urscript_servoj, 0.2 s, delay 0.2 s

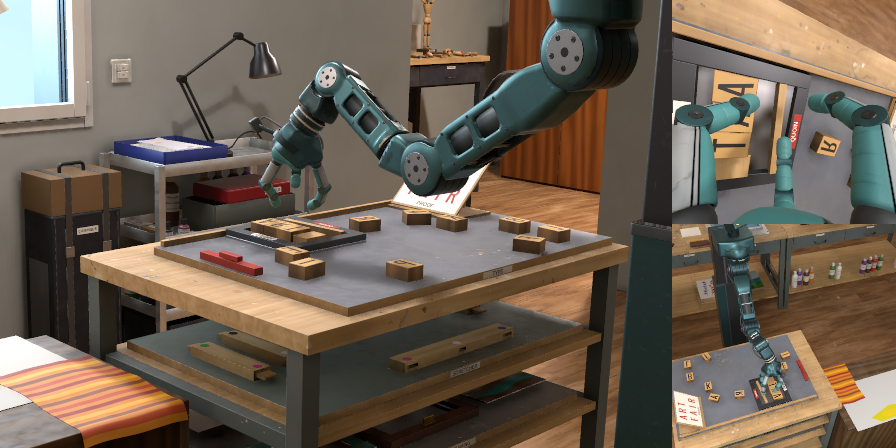R joints 5 48 74 23 -92 99, 705 -57 952, 38 -32 -87, -32 -92 20, 58, tips 0 -37 152, 32 19 152, -32 19 152. Torso joints 620. Base. Camera -729 1382 1347, 66 -72 -22, -73 -68 3
servoj([0.0941, 0.8437, 1.2990, 0.4058, -1.6118, 1.7244])
rq_move(155)
set_thumb([0.000, -0.037, 0.152])
set_index([0.032, 0.019, 0.152])
set_middle([-0.032, 0.019, 0.152])
set_torso([0.620])
set_base([0.000, 0.000, 0.0000])

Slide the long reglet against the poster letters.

servoj([0.0855, 0.8489, 1.2900, 0.2722, -1.5548, 1.9989])
set_index([0.033, 0.019, 0.152])
set_middle([-0.033, 0.018, 0.153])
set_base([0.000, 0.000, 0.0001])
